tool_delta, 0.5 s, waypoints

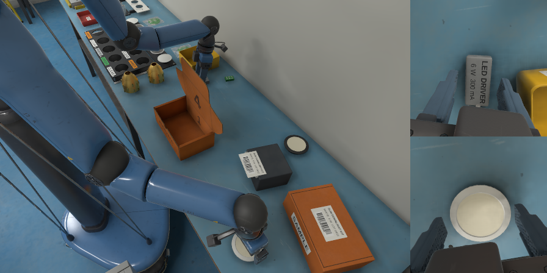R 117 740 240, 12 99 7, 49 0 -87, 94. L -20 741 952, -18 98 -12, -25 7 97, 56. Base. Camera 1578, 0 77 64, 100 0 0

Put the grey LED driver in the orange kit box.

R499500518500500500500 L496501519500500500500 B500500500
